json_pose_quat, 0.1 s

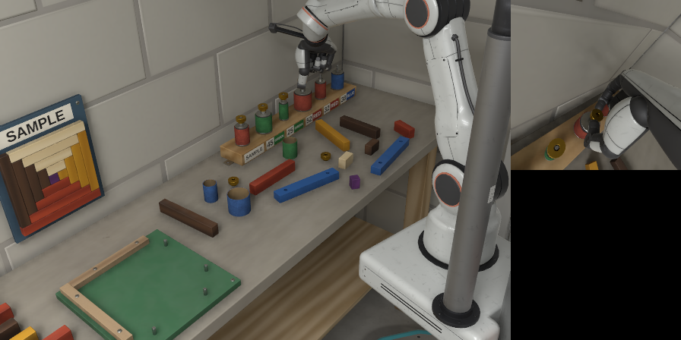R 732 -101 114, 10 10 -99, 68 -73 0, 11, tips 24 44 154, 25 88 156, 9 64 89, -14 60 79, -31 59 73. Base. Camera -517 894 832, 71 -46 -54, -57 -82 -5
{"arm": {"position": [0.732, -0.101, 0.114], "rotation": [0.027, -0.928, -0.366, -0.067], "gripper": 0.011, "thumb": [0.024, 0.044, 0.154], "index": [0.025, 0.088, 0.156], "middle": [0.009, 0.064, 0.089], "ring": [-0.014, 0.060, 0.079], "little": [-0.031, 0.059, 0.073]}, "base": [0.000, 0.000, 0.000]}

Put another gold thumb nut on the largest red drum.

{"arm": {"position": [0.732, -0.102, 0.109], "gripper": 0.000, "thumb": [0.025, 0.049, 0.152], "index": [0.026, 0.082, 0.154], "ring": [-0.014, 0.061, 0.079], "little": [-0.030, 0.059, 0.073]}}
